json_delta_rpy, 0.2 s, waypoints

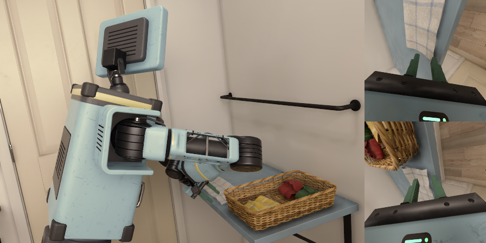R 383 -65 846, 66 -3 -75, -74 11 -66, 32. L 424 136 848, 69 10 -72, -72 20 -67, 29. Base. Camera -158 -1027 1352, 42 89 -17, 89 -44 -13

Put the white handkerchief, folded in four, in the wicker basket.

{"right": {"position": {"x": -2.1, "y": -0.7, "z": 8.0}, "rotation": {"roll": -0.1, "pitch": 0.0, "yaw": -0.1}}, "left": {"position": {"x": -2.1, "y": -0.7, "z": 8.0}, "grip": 0.29}, "base": {"forward": 0.2, "left": 0.2, "turn_left": 0.0}}
